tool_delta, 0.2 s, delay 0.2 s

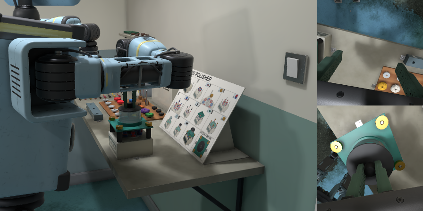R -104 345 1241, 1 100 1, 99 -1 12, 19. L -278 302 1414, 0 100 0, -37 0 93, 99. Base. Camera 529, 0 27 96, 100 -1 0

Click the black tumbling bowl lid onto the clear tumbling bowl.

R500500507501500500494 L499501501500500500500 B500500500
